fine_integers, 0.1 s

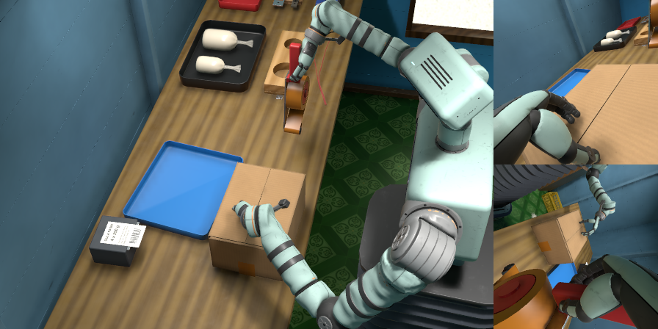R 450 -483 283, 46 1 -89, 2 100 2, 16, tips 13 24 105, 18 53 105, 4 53 105. L 463 -16 159, -12 -35 -93, -89 45 -5, 51, tips 13 -7 105, 18 -70 106, 3 -71 106. Base. Camera 103 1044 1585, 22 -64 -73, -96 -27 -5
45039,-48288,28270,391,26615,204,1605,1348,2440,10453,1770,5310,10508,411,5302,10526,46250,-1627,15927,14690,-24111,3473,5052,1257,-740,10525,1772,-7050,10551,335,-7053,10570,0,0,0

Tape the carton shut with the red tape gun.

45026,-48234,28411,382,26615,175,129,1360,5232,9258,1670,3687,9872,417,4436,10089,46044,-3299,15580,14659,-24078,3482,5254,1219,-718,10532,1767,-7039,10570,338,-7385,10678,183,1406,-16
